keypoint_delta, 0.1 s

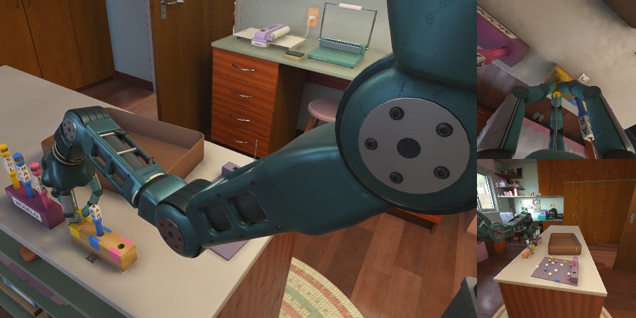R -312 537 553, -2 100 -1, 93 1 -36, 6, tips 0 -11 151, 10 6 151, -9 5 151. Base. Camera 614, 3 56 83, 100 -6 0

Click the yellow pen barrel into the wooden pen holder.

R500498500487499505514499495t500523485i472484478m529483476 B500500500
